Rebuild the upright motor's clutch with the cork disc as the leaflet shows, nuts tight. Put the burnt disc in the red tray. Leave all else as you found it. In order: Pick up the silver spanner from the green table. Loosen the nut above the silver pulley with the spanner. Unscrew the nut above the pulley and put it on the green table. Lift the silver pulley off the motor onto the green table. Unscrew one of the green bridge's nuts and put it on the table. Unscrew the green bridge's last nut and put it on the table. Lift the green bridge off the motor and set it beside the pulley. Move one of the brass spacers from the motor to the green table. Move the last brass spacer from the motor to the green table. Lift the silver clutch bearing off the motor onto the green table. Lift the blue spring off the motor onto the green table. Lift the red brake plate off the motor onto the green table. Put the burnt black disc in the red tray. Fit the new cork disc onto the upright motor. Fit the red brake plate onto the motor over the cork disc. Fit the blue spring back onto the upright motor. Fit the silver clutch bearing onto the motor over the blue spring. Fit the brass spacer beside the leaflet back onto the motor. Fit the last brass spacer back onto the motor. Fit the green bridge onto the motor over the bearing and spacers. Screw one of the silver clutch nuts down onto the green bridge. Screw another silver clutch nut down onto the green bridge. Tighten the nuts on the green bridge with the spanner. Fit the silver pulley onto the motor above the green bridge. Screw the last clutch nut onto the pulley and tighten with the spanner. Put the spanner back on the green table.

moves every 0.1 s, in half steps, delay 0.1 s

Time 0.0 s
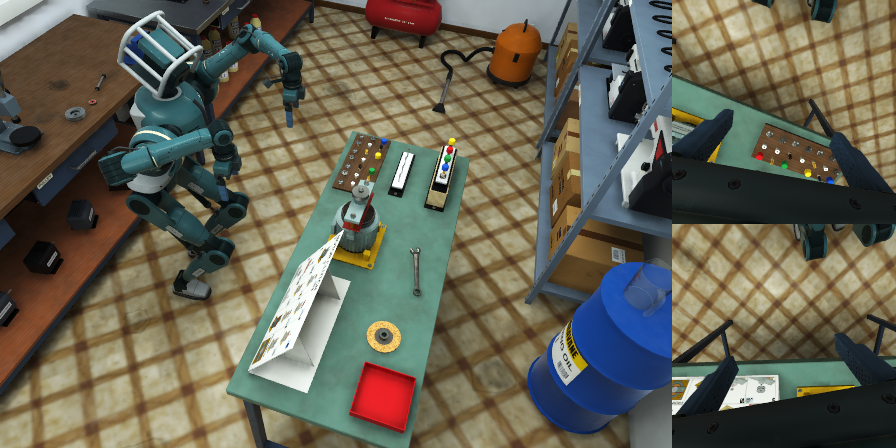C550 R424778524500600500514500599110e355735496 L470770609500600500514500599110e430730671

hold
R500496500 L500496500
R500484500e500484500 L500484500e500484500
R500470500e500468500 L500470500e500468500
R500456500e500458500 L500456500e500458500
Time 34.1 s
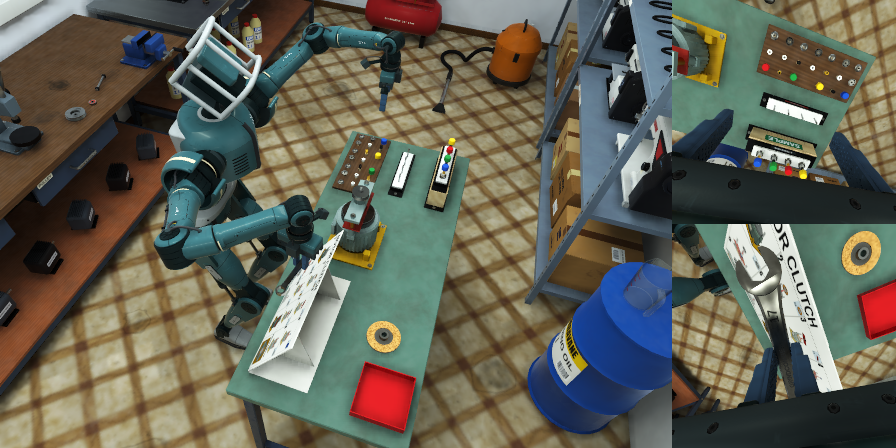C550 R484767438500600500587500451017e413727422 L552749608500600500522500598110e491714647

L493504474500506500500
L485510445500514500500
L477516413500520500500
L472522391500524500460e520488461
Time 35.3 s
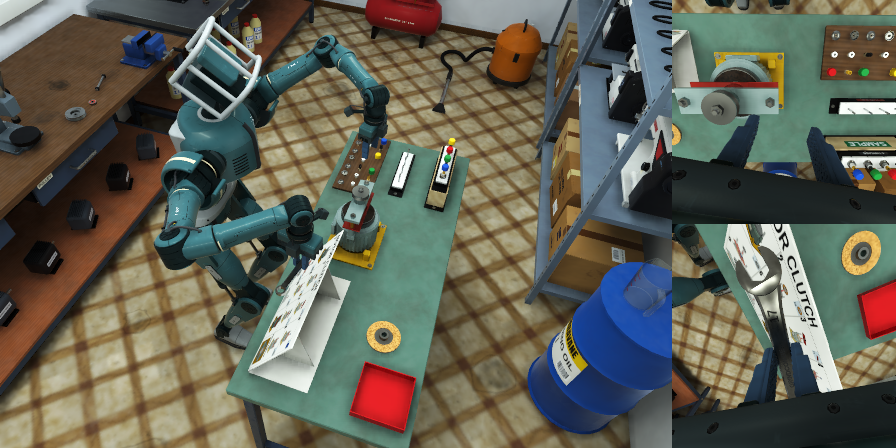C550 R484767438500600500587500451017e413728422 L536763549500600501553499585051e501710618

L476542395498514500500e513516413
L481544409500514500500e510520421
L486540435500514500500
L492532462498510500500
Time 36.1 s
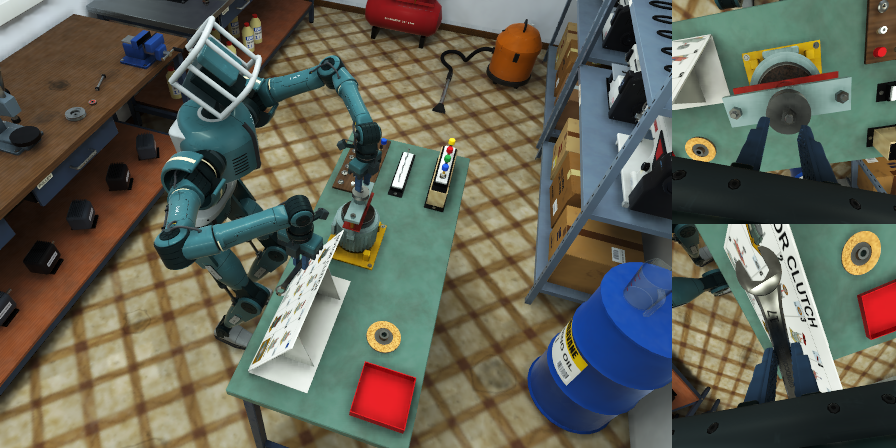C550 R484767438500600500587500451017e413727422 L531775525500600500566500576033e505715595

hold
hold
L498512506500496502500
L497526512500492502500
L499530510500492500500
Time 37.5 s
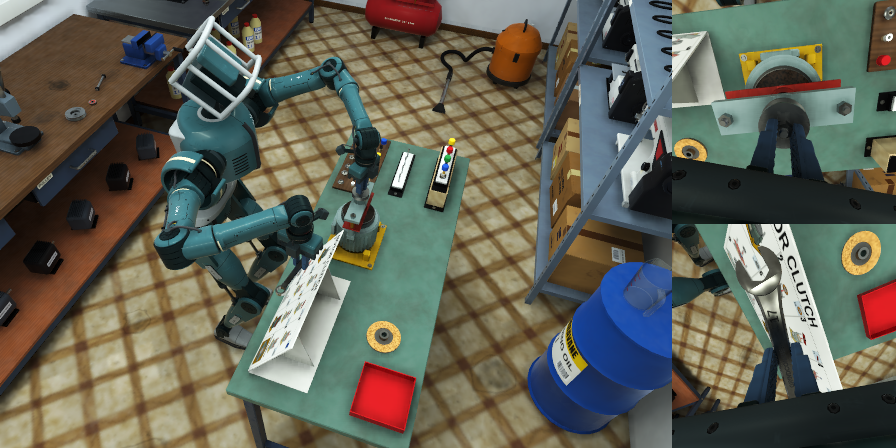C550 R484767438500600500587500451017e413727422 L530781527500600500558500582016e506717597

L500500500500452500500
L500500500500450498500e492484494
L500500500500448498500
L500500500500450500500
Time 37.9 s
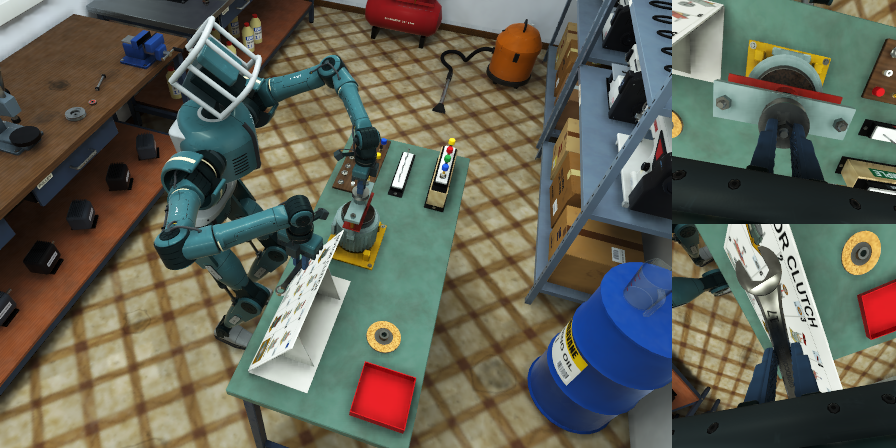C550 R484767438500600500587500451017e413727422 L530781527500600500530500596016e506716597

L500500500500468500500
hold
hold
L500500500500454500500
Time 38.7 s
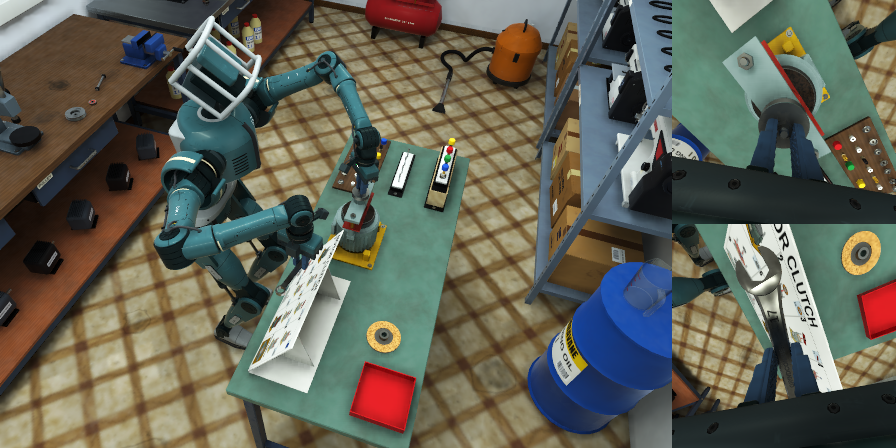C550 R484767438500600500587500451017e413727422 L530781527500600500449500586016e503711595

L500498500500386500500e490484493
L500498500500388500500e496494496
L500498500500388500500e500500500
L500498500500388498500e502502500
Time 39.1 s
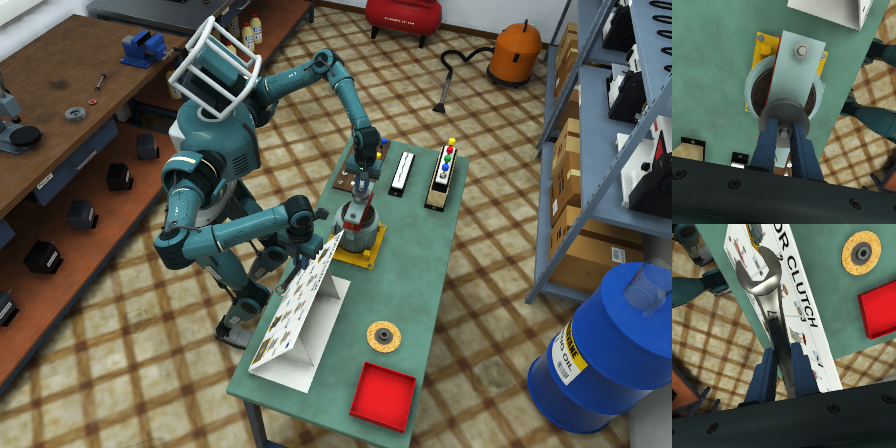C550 R484767438500600500587500451017e413727422 L530781527500600500402500520016e501708593

L500498500502388498500
L500498500502386500500e498498496
L502498500500386500500
L502498500500388500500e500500502
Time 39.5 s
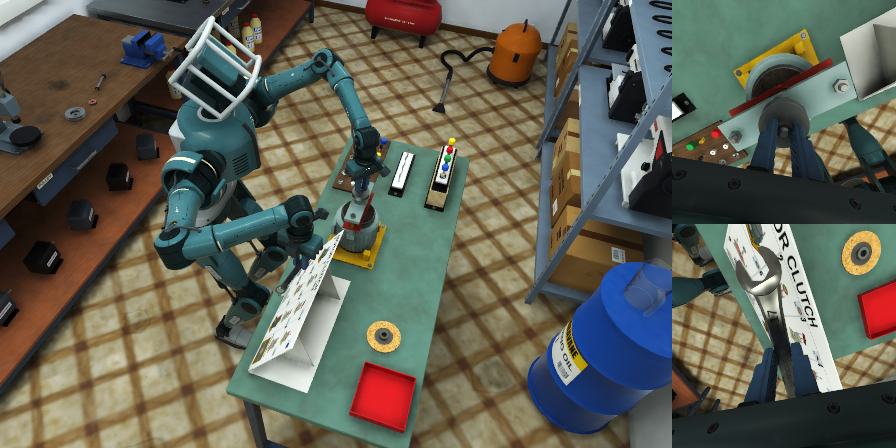C550 R484767438500600500587500451017e413727422 L530781527500600500419500441016e500708593

L502498500500388498500e502502500
L502498500500386498500e500500502
L502498500502386498500e500500500
L502498500502388500500
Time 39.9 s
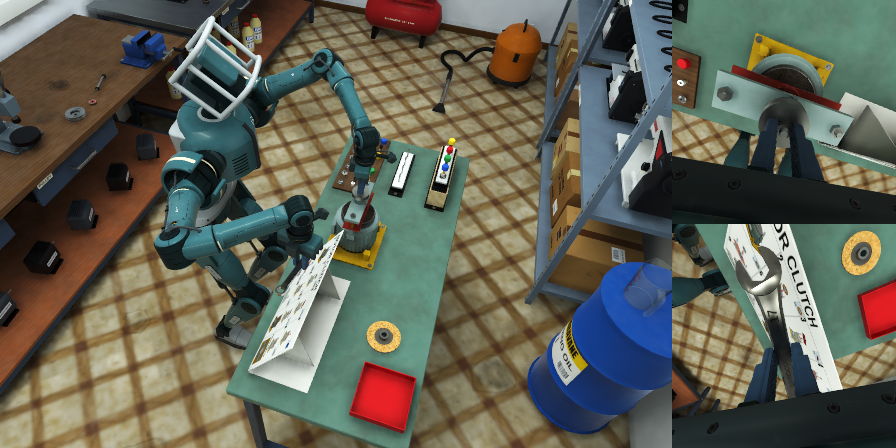C550 R484767438500600500587500451017e413727422 L530781527500600500490500401016e500708593

L502498500500388500500e500500500
L502498500500386498500e500500502
L502498500502388498500e500500500
L502498500502386498500e500500500
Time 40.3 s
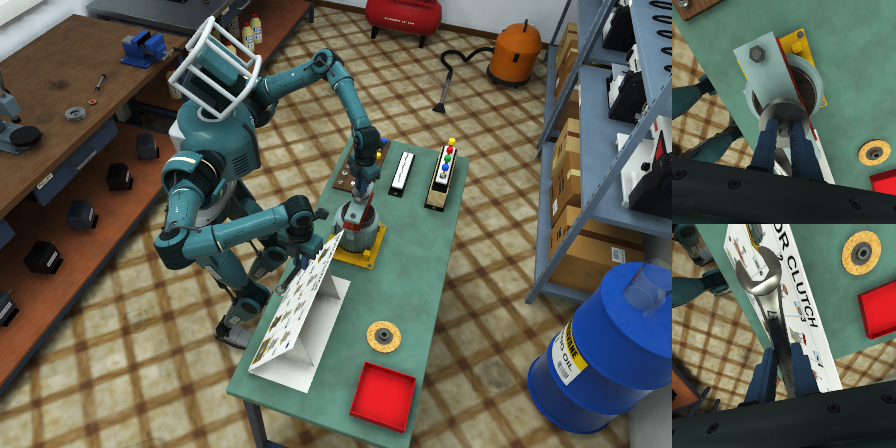C550 R484767438500600500587500451017e413727422 L530781527500600500566500425016e500708593

L502498500500394500510
L502498502500432500500e496496498
hold
L498502500
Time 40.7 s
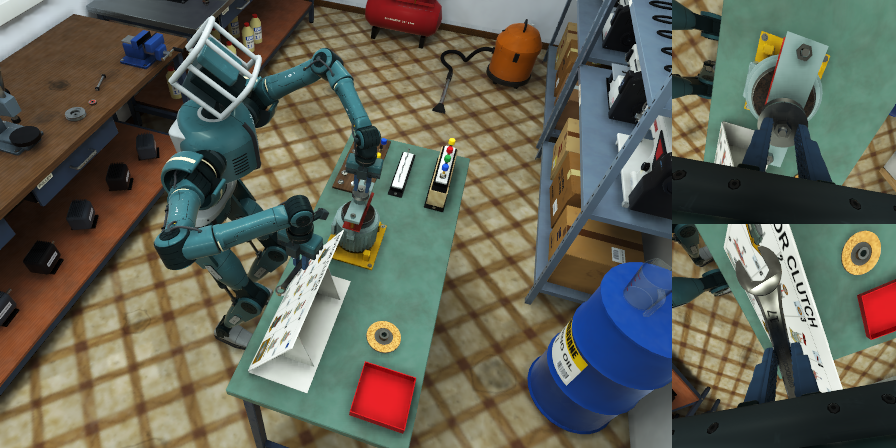C550 R484767438500600500587500451017e413727422 L530781527500600500597500477026e500707593

L498502500500508500500
L498500500500548500500
L500500500500592500500
L500502500500614500500
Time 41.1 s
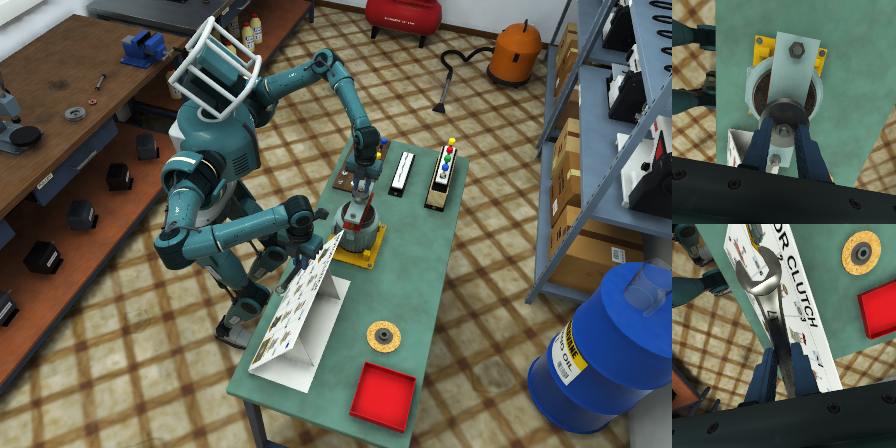C550 R484767438500600500587500451017e413728422 L530781527500600500589500455026e501708593

L500502500500618500500
L500500500500618500500
L500500500500616502500
L500500500500618502500
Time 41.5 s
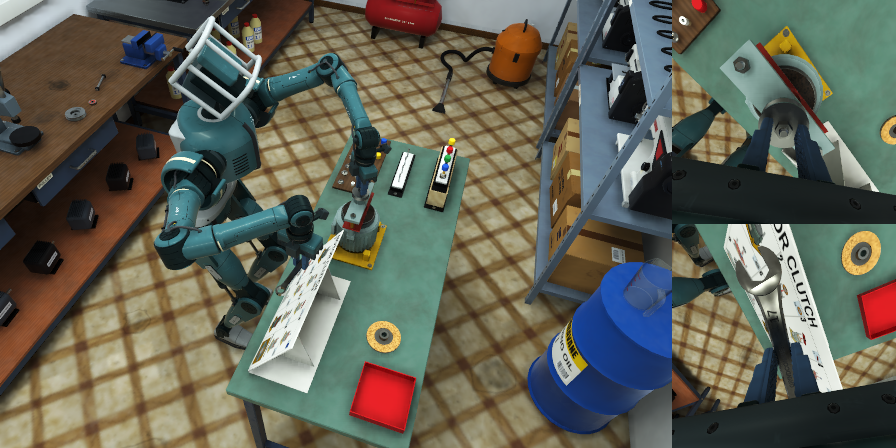C550 R484767438500600500587500451017e413728422 L530781527500600500524500403026e504713596

L498500500498620500500
L498500500498618500500e508516508
L500500500500620500500
L500502500500618500500
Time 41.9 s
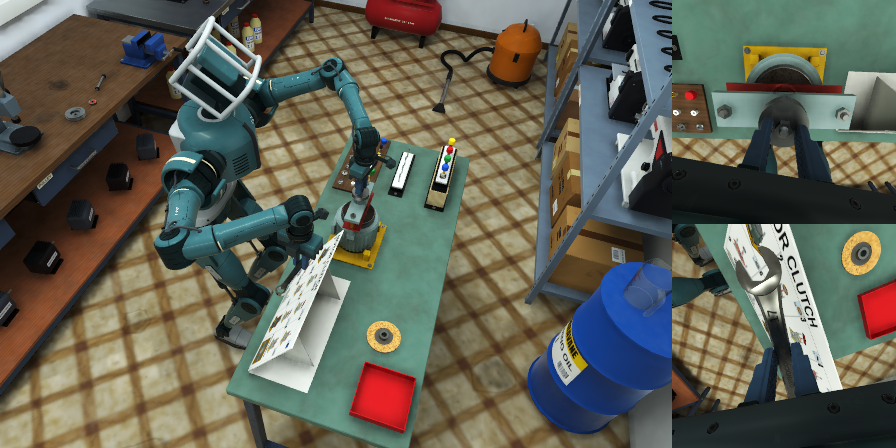C550 R484767438500600500587500451017e413728422 L530781527500600500440500420026e507718598

L500502500500616502500
L500500500500618502500
L500500500500618500500e504512504
L498500500498618500500
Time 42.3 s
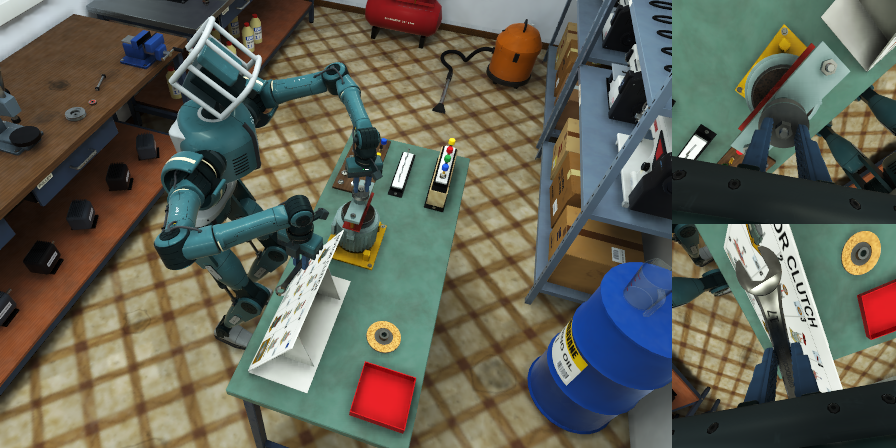C550 R484767438500600500587500451017e413728422 L530781527500600500400500494026e509723598

L498500500498618502500
L500500500500618502500
L502500500500618500500
L500500500500620500500e504510500
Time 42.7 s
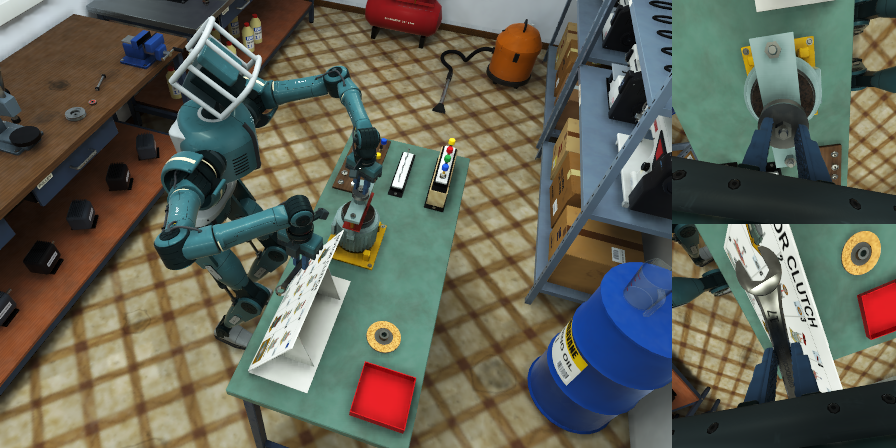C550 R484767438500600500587500451017e413728422 L530781527500600500431500572026e510726599

L498500500500618502500
L500500500500618500500
L500502500498618500500
L500500500498618502500
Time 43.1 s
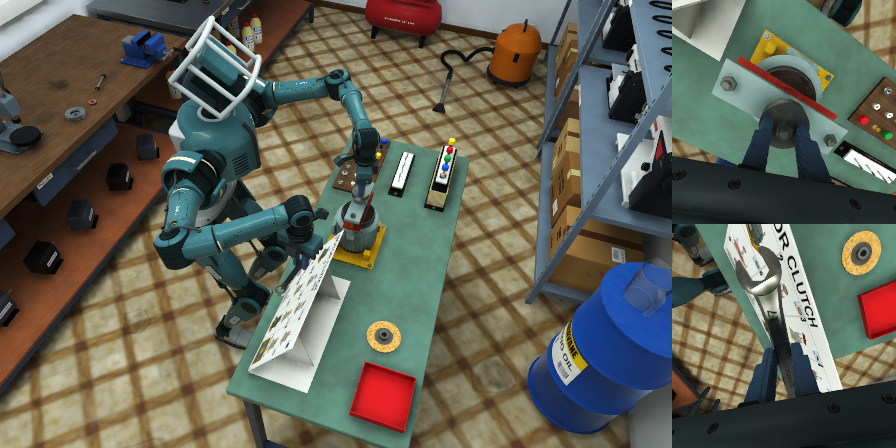C550 R484767438500600500587500451017e413727422 L530781527500600500511500599026e511729599

L500500500500610502500
L500500500500570500500e500500498
hold
L500498500500504500500
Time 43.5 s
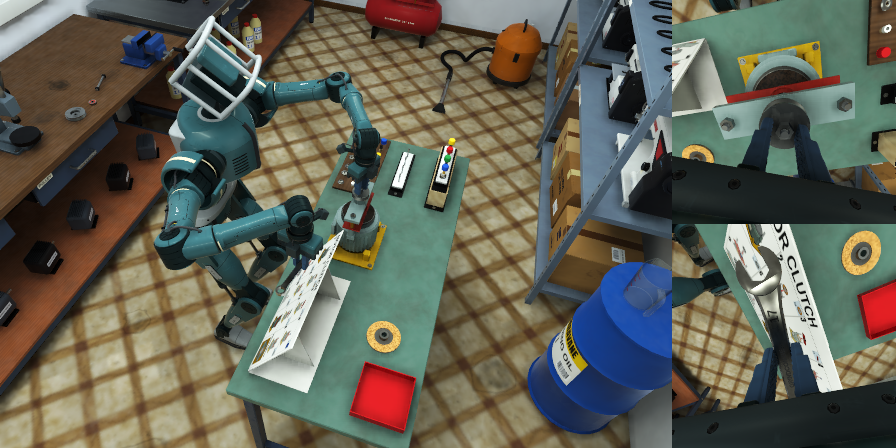C550 R484767438500600500587500451017e413727422 L530781527500600500568500573026e512731599

L500500500
hold
L498500500500500500474
L500500500
L500500500
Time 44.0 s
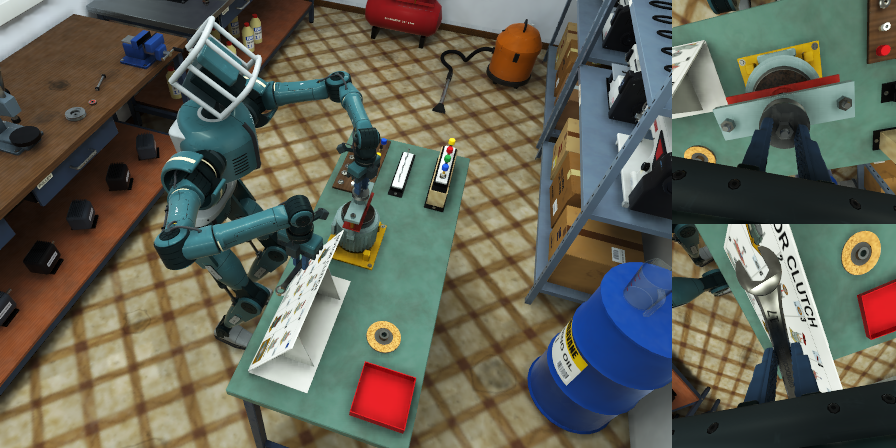C550 R484767438500600500587500451017e413727422 L530781527500600500569500573023e511731599

hold
L500500498500492500500
L500500498500450500500
L498500498500408498500
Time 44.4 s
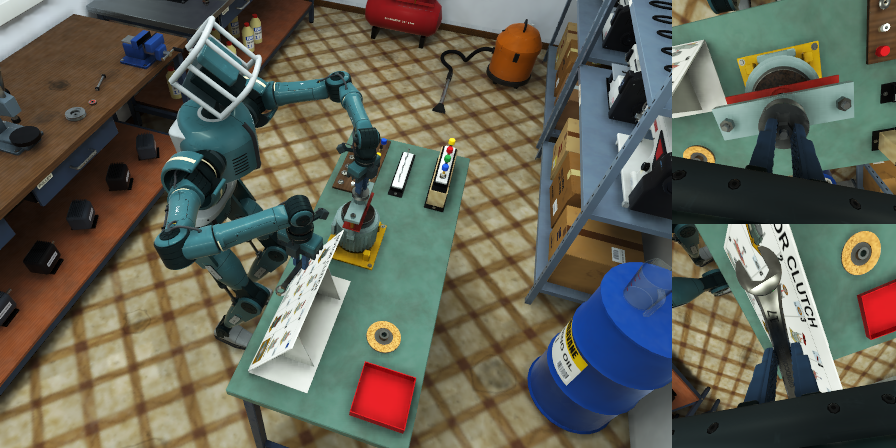C550 R484767438500600500587500451017e413727422 L530781527500600500564500577017e511731599

L498500498500388498500
L498500500500382500500
L498500500500382500500e496484498
L498500500502382500500
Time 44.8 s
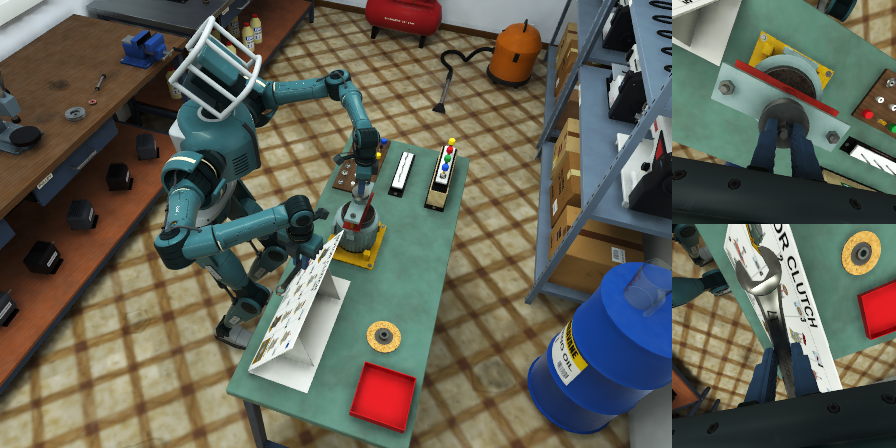C550 R484767438500600500587500451017e413727422 L530781527500600500486500599016e511728599

L498500500502382500500
L498500500502382500500
L498500500502382500500e494482496
L498500500502382500500
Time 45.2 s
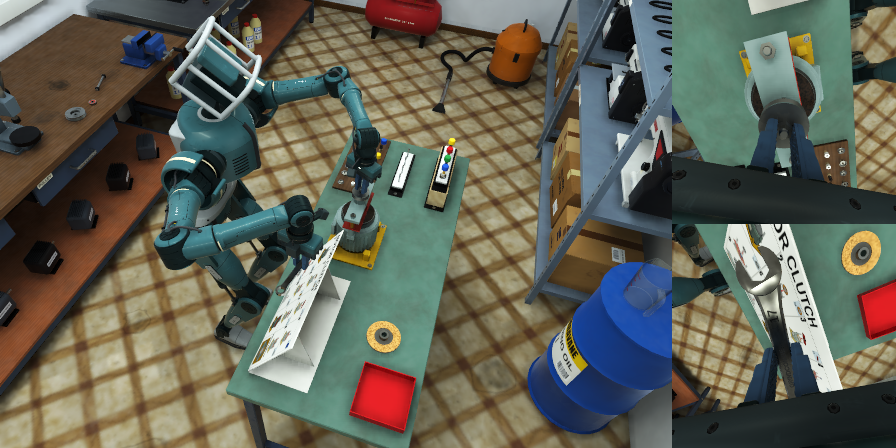C550 R484767438500600500587500451017e413727422 L530781527500600500422500562016e510726599

L498500500502380500500
L498500500500382500500
L498500500500384498500e492478496
L498500500502382500500
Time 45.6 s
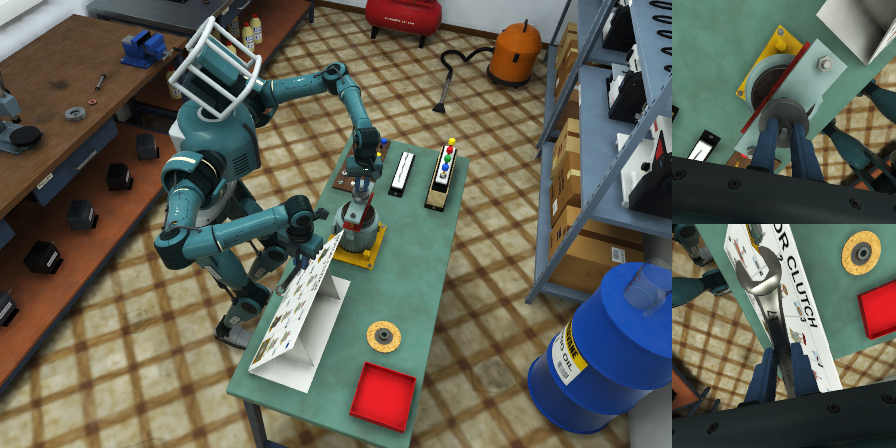C550 R484767438500600500587500451017e413727422 L530781527500600500402500480016e509723599

L498500500502382500500
L498500500502382500500
L498500500502384500500e488476493
L498498500502382500500
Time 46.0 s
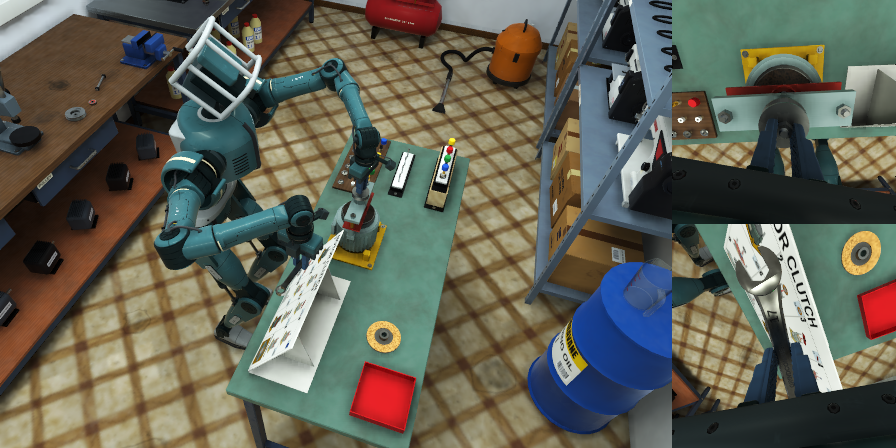C550 R484767438500600500587500451017e413727422 L530781527500600500452500412016e507718598

L500498500502382500500
L500498500502380500500
L500498500502382498500
L500498500502382498500
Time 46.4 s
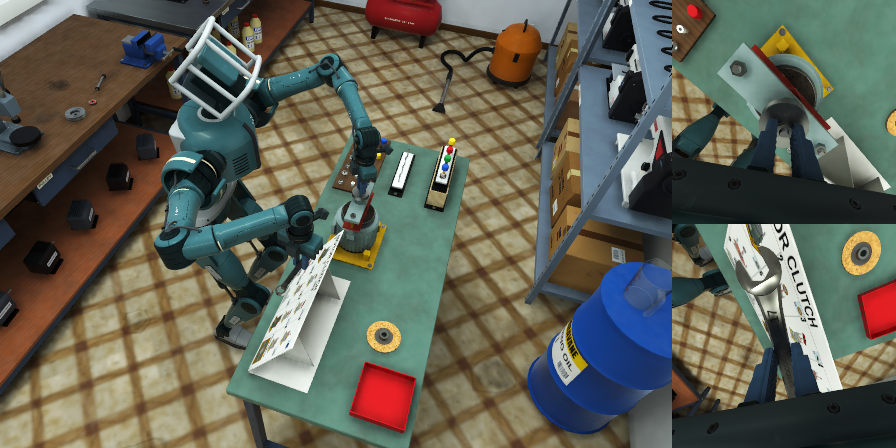C550 R484767438500600500587500451017e413728422 L530781527499600500537500407016e504714596

L500498500500382498500e481472487
L500498500500390500510
L500498500500430500500
hold
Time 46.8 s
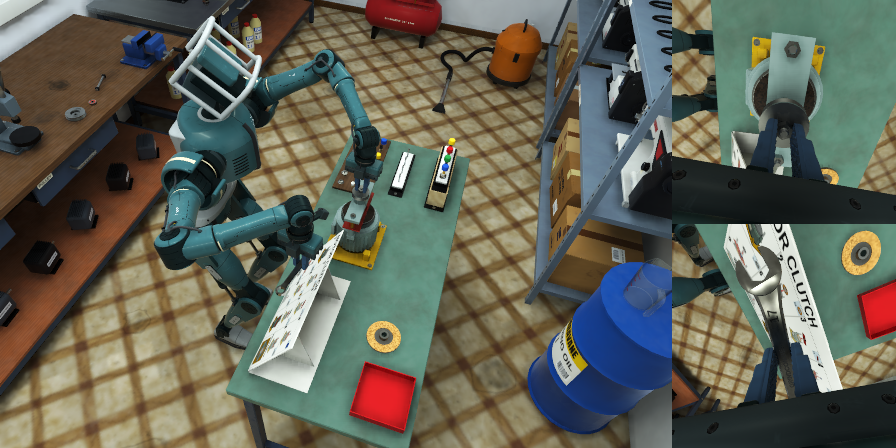C550 R484767438500600500587500451017e413728422 L530781527500600500594500467020e501709594

hold
L500500500500508500500
L500500500500548500500
L500500500500592500500
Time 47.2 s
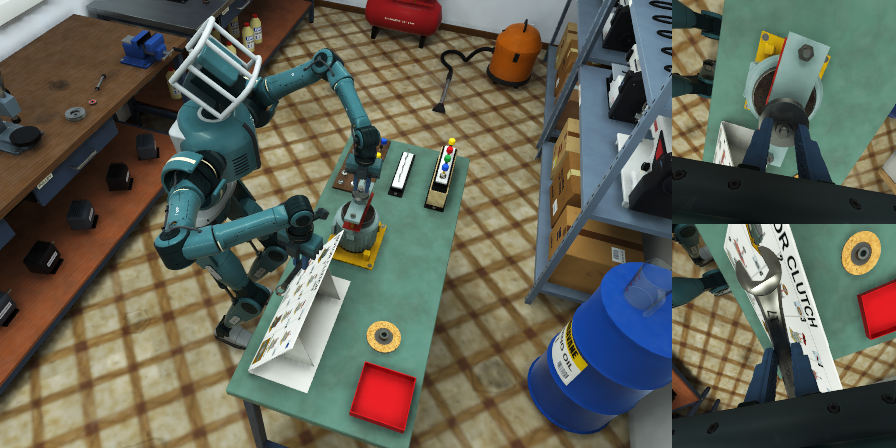C550 R484767438500600500587500451017e413728422 L530781527500600500597500476026e501708593

L500502500500614500500
L500500500500618500500
L500500500500618500500e512518507
L500500502500618500500
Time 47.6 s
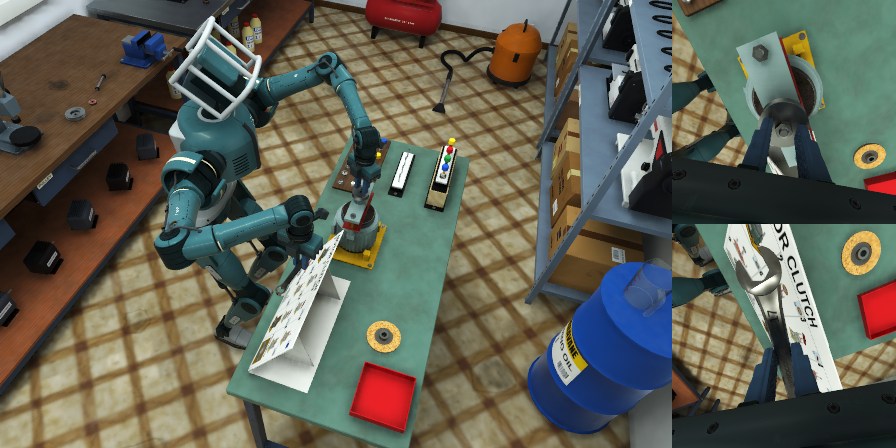C550 R484767438500600500587500451017e413728422 L530781526500600500553500415026e504713596

L500500500500618500500
L500502500500616502500
L500500500500618502500
L500500500500618500500
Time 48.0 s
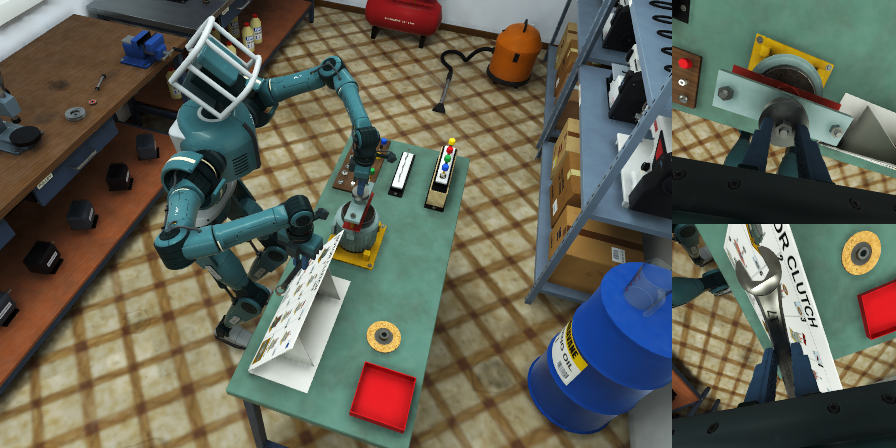C550 R484767438500600500587500451017e413727422 L530781527500600500459500409026e507719597

L498502500498618500500e506514506
L498502500498620502500
L500500500500618502500
L502500500500616500500
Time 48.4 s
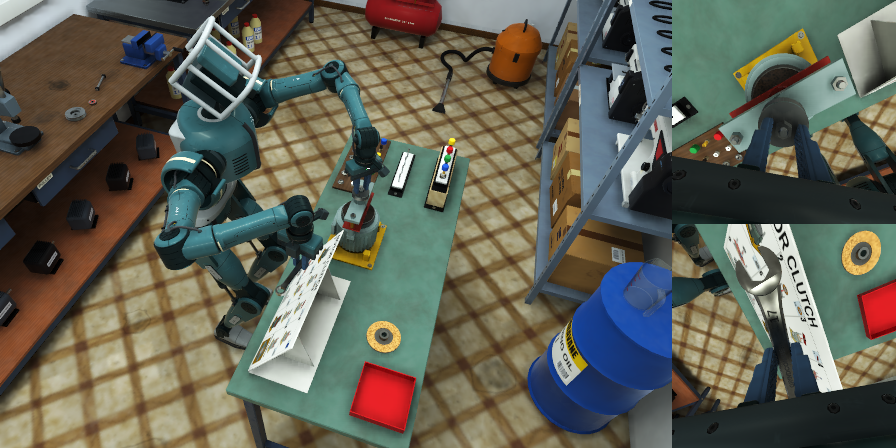C550 R484767438500600500587500451017e413728422 L530781527500600500407500463026e508721598

L500500500500616500500
L498500500500618500500
L500500500498620502500e504512502
L500500500500618502500
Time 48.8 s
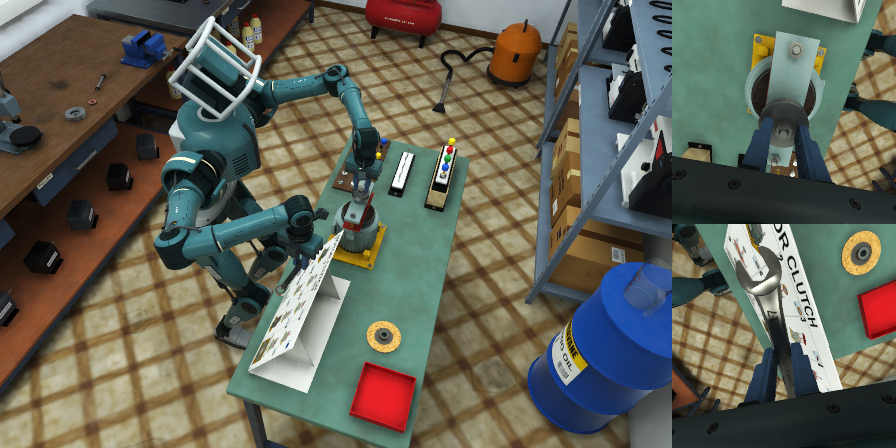C550 R484767438500600500587500451017e413727422 L530781527500600500411500546026e510726599

L500500500500618500500
L498500500500618500500
L500500500500618502500
L500500500498618502500
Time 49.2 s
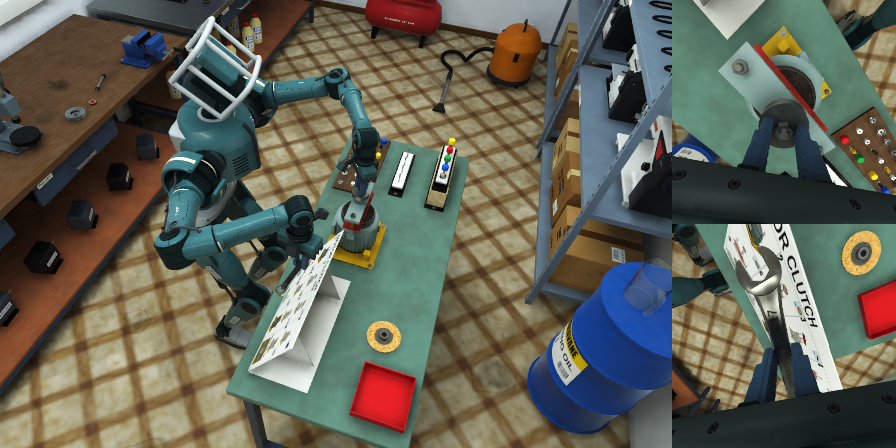C550 R484767438500600500587500451017e413728422 L530781527500600500479500598026e511728599

L500502500498620502500e502508502
L500500500500610500500
L500500498500570500500
L498500500500526500500
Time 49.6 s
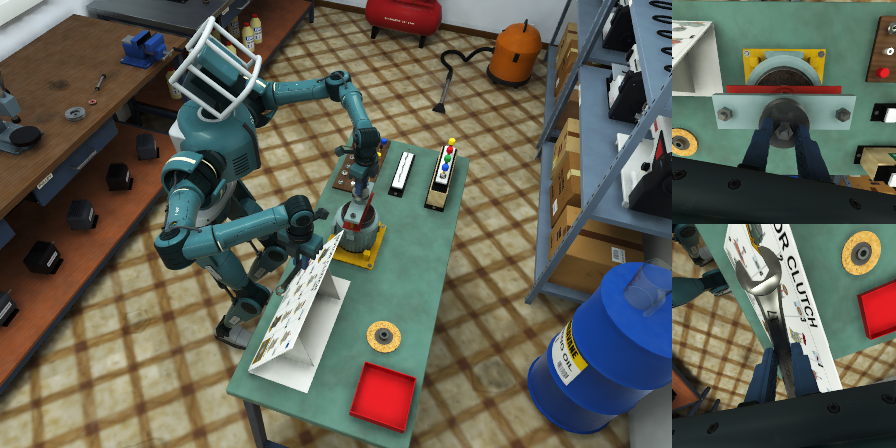C550 R484767438500600500587500451017e413728422 L530781527500600500559500580026e511731599

hold
hold
L500500500500500500474
hold
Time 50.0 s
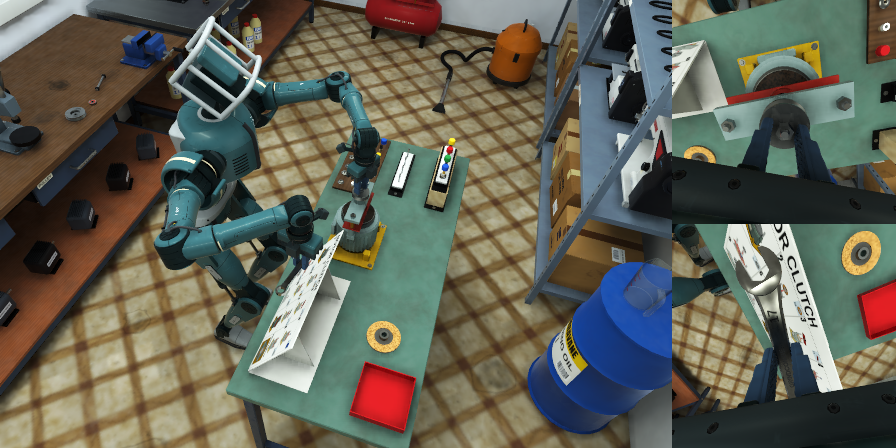C550 R484767438500600500587500451017e413728422 L530781527500600500568500573026e511731599

hold
L500500498
L500500498500492500500
L500500498500450500500
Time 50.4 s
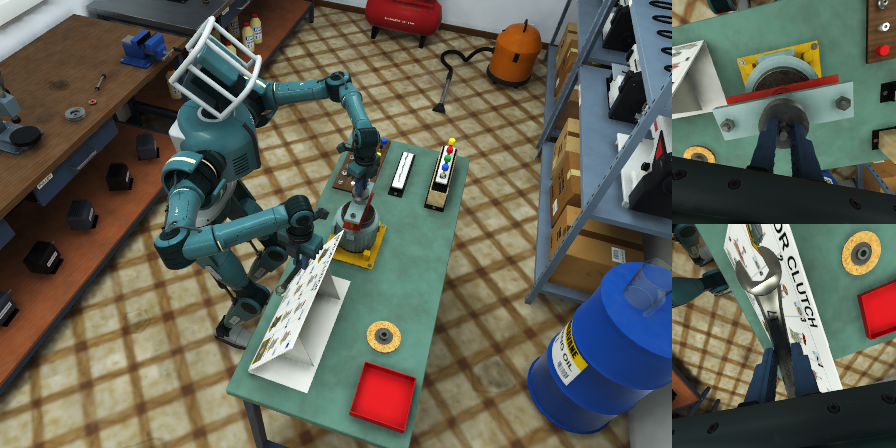C550 R484767438500600500587500451017e413728422 L530781527500600500569500573016e511731599

L500500498500408500500
L500500498500386498500
L500500498500382498500
L500500498500382500500e496482498
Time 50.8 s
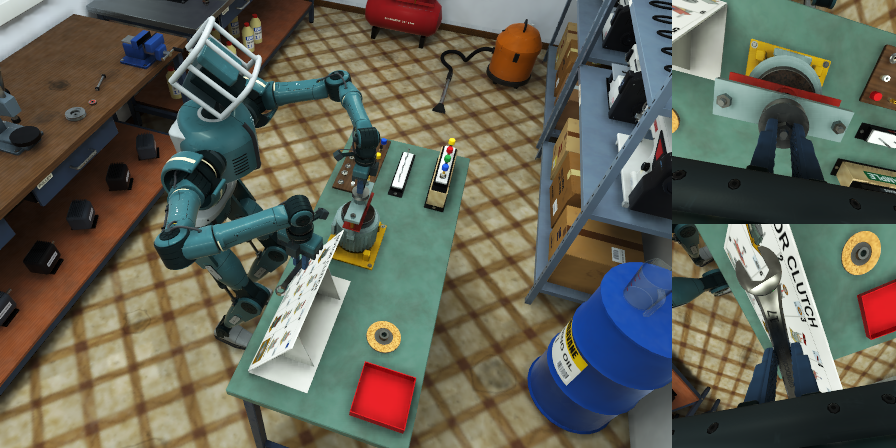C550 R484767438500600500587500451017e413728422 L530781527500600500519500598016e511730599

L500500500502382500500
L500500500502382498500
L500500500502384498500
L500500500500382500500
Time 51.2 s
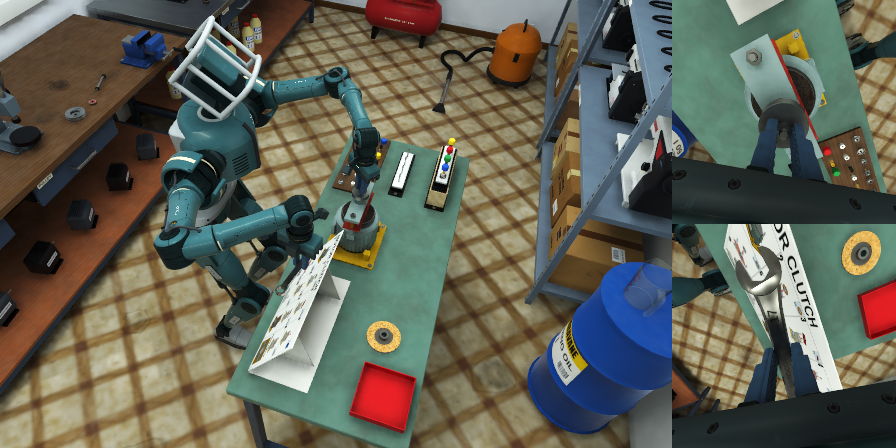C550 R484767438500600500587500451017e413727422 L530781527500600500437500578016e510727599

L500500500500382500500e492480500
L500500502502382500500
L500500502502382500500
L500498502502380498500
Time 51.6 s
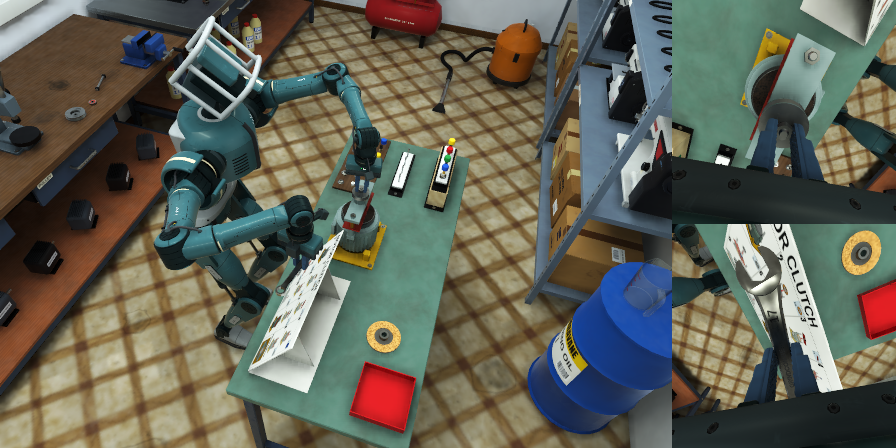C550 R484767438500600500587500451017e413727422 L530781526500600500400500491016e509722598

L498498502502382498500
L498498502502382500500
L498498502502382500500e490476493
L498498500502382500500
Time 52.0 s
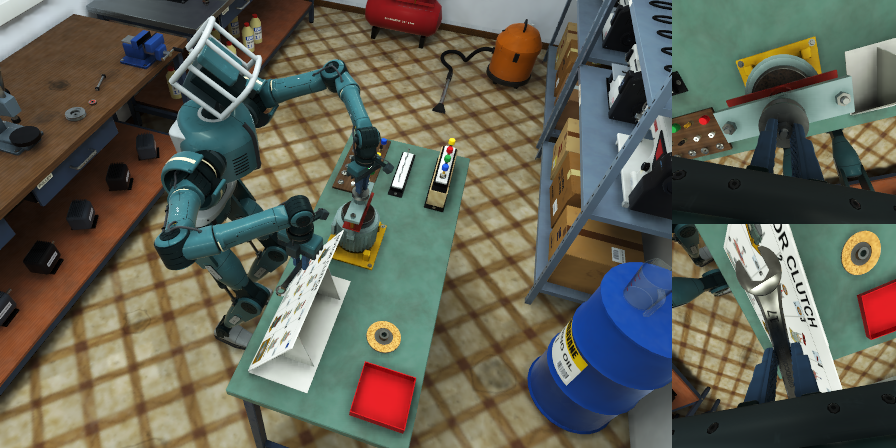C550 R484767438500600500587500451017e413727422 L530781526500600500434500425016e508720598

L498498500502380500500
L498498500502380500500
L498498500502382500500
L498498500502382500500e483472489
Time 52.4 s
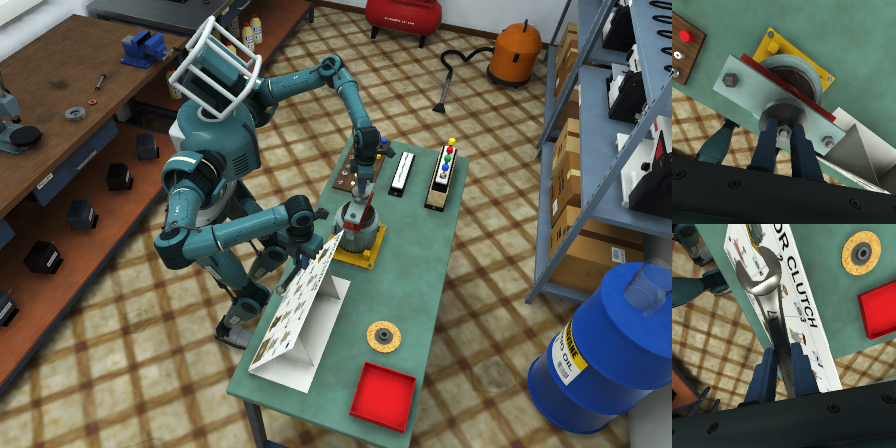C550 R484767438500600500587500451017e413727422 L530781527500600500516500401016e505715597

L498498500502380500500
L498498500502382500500
L500498498500392498510
L500498498500432500500
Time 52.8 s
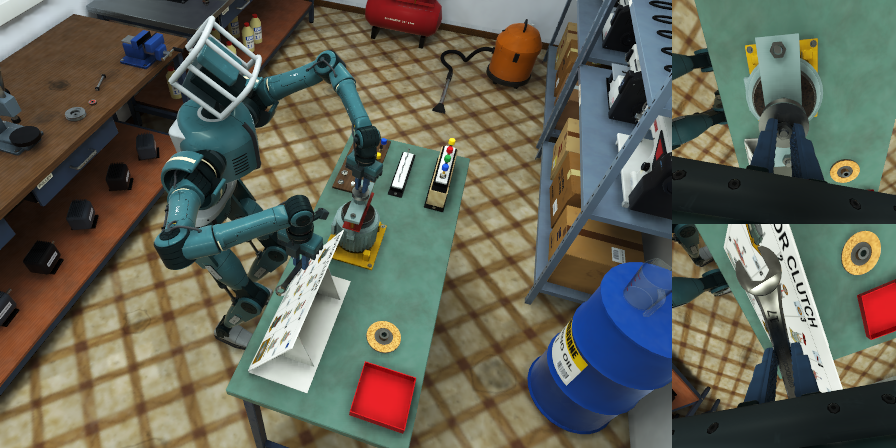C550 R484767438500600500587500451017e413727422 L530781527500600500586500449016e502710594

L500498502502474500500
hold
L500500500500508500500
L500500500500544500500
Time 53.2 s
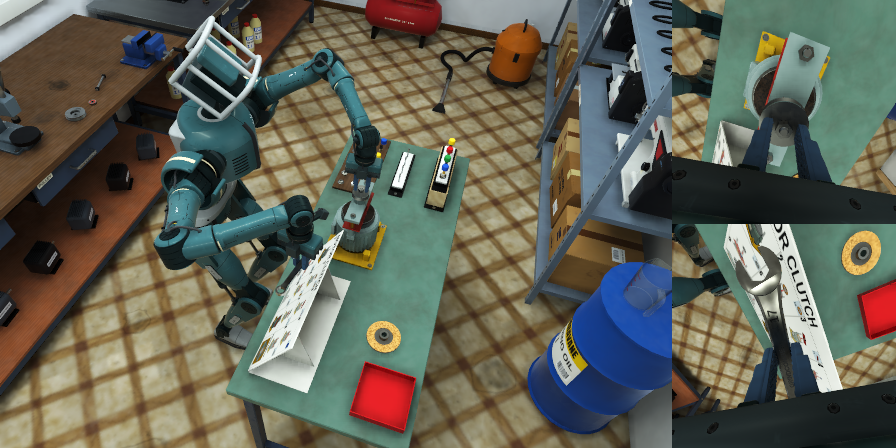C550 R484767438500600500587500451017e413727422 L530780527500600500598500478026e501708593

L500500500500584500500
L500502500500604502500
L500502500500606502500
L500500500500606500500
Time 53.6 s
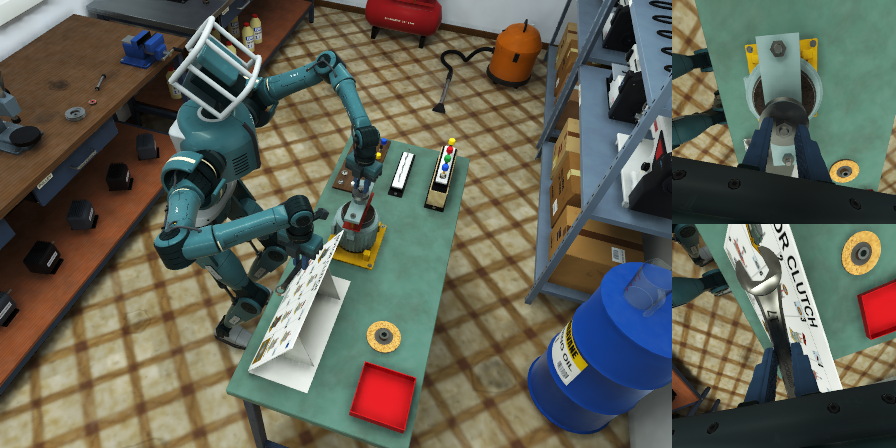C550 R484767438500600500587500451017e413727422 L530781527500600500574500433026e503711595

L500500500498606500500e508514508
L500500500498606500500
L500500500500606500500
L500500500500606500500
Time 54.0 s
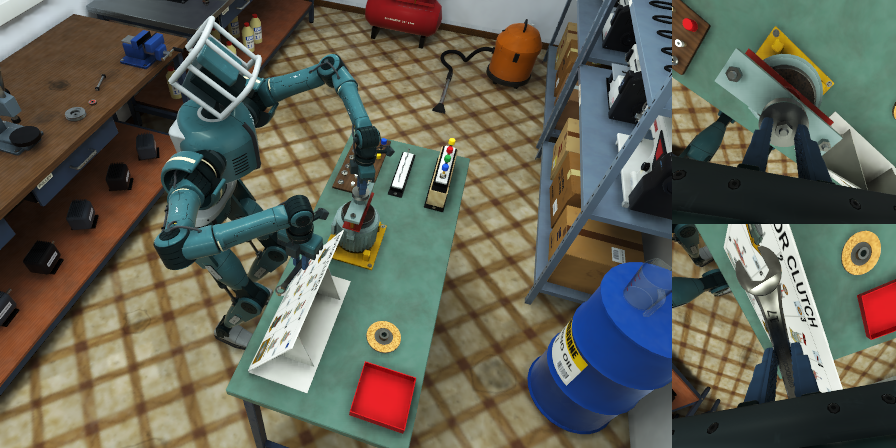C550 R484767438500600500587500451017e413727422 L530781527500600500505500400026e505715597

L500500500500606502500
L500500500500606502500
L500500500500606500500
L500500500498608500500
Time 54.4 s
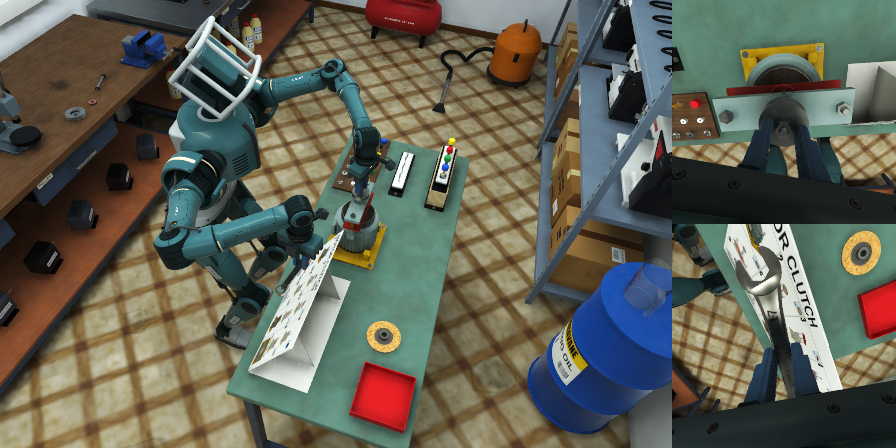C550 R484767438500600500587500451017e413727422 L530781527500600500433500425026e508720598

L498500500498606500500e506514504
L498500500500606500500
L500500500500598500500
L500502500500564502500
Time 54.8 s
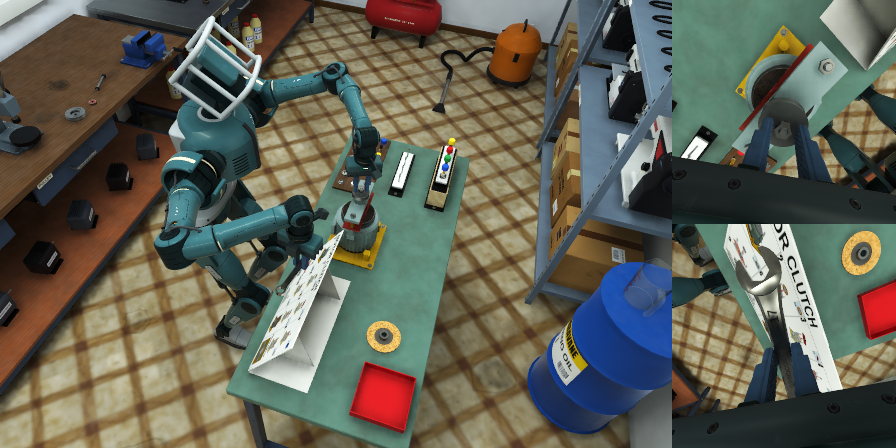C550 R484767438500600500587500451017e413727422 L530780527500600500400500495026e509723599

hold
L500500500
hold
L500500500500500500474
hold
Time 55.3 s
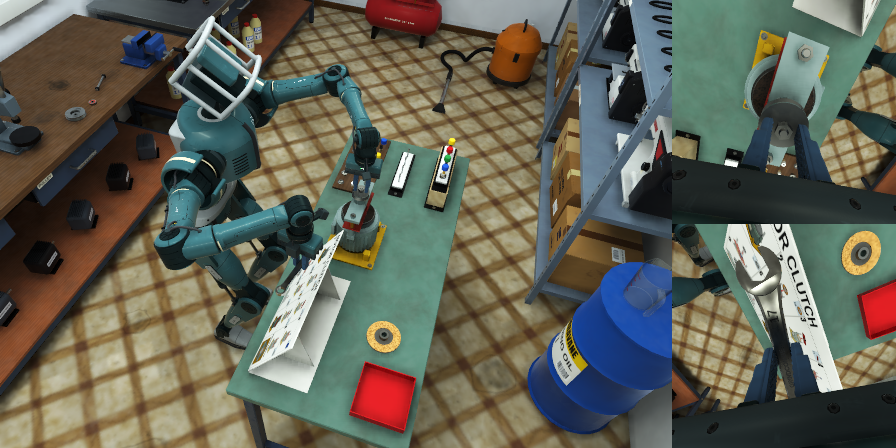C550 R484767438500600500587500451017e413727422 L530781526500600500403500523026e510725599

hold
hold
L500500500500492500500
L500500502500452500500
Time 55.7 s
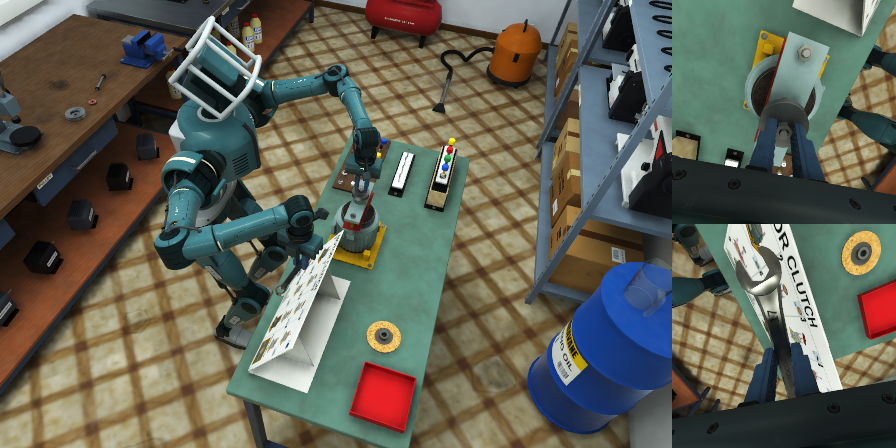C550 R484767438500600500587500451017e413727422 L530781526500600500403500523017e510725599

L500500502500406498500e492478500
L500500500500384498500
L500498500502382500500
L500498500502382500500
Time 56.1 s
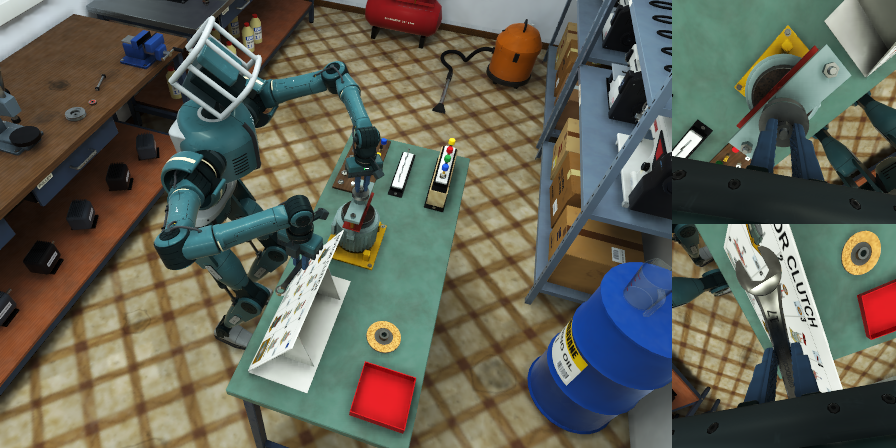C550 R484767438500600500587500451017e413727422 L530781527500600500406500466016e508722599

L500498500502382498500
L500498500502382498500
L500498500500382498500e488474493
L500498500500382498500
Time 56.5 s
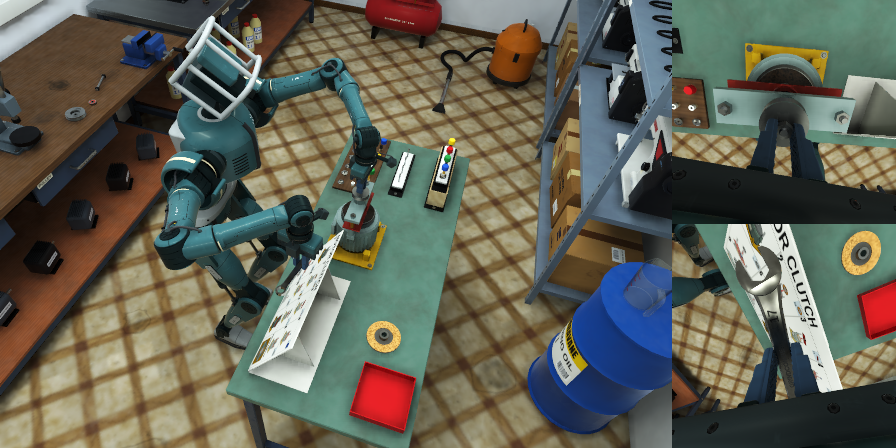C550 R484767438500600500587500451017e413727422 L530781527500600500465500406016e507718598

L500498500502382500500
L500498500502380500500
L500498500502382498500
L500498500500382498500e483472487
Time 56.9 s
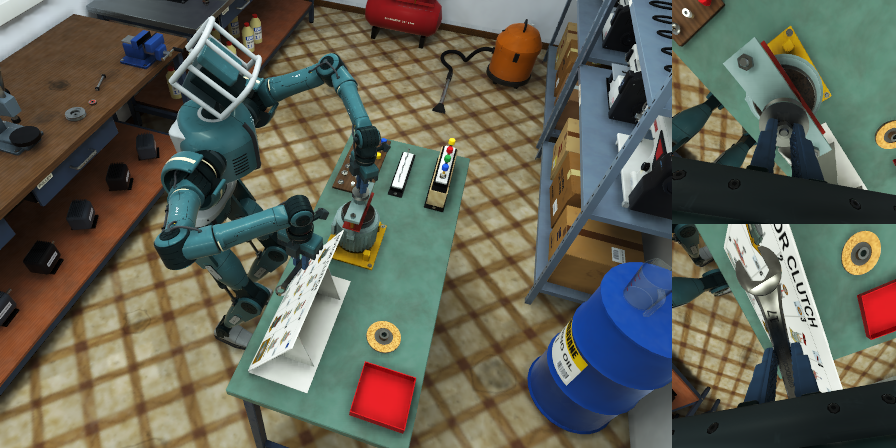C550 R484767438500600500587500451017e413728422 L530781527500600500549500413016e504713596

L500496500500390500500
L500492500500430500500
L500488500500474500500
hold
